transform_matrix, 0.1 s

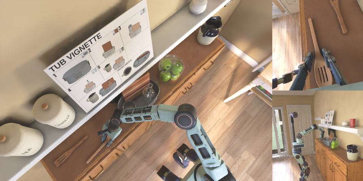R 580 287 25, -3 50 -86, 100 7 0, 36. Base. Camera 383 212 1154, 26 -25 -93, -70 -72 0
matrix: -0.064 0.997 -0.035 0.580 0.861 0.073 0.504 0.287 0.505 0.002 -0.863 0.025; gripper: 0.036
base: 0.000 0.000 0.000

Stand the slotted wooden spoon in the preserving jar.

matrix: -0.064 0.997 -0.034 0.580 0.861 0.073 0.504 0.287 0.505 0.003 -0.863 0.025; gripper: 0.000
